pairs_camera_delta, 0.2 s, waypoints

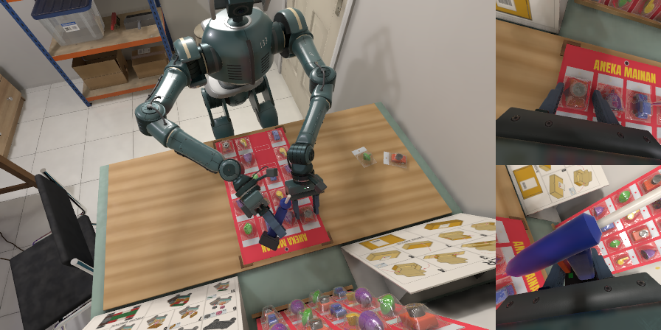R 87 174 662, 63 76 -16, -12 -11 -99, 44. L 192 156 822, 17 90 40, -97 23 -9, 54. Base. Camera 1661, -5 -51 -86

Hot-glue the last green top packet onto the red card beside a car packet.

R: position x=+0 y=+0 z=+0 grip=-3 | L: position x=+2 y=-3 z=-5 rotation rx=+0.2 ry=-0.2 rz=-0.1 grip=+1 | base forward=+0 left=+0 turn_left=+0.0
